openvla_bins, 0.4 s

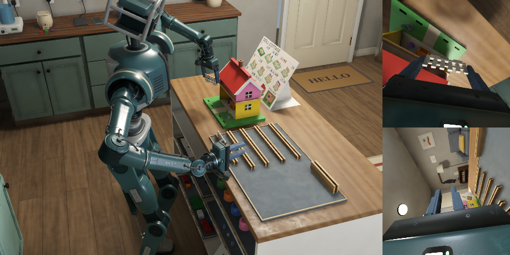R 188 77 1613, 83 -31 46, 1 84 54, 24. L 107 -269 2329, 16 81 56, -60 -37 71, 99. Base. Camera 1213, -2 -84 -54

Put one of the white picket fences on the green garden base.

128 128 128 128 128 128 55 127 155 154 139 173 154 206 128 128 128
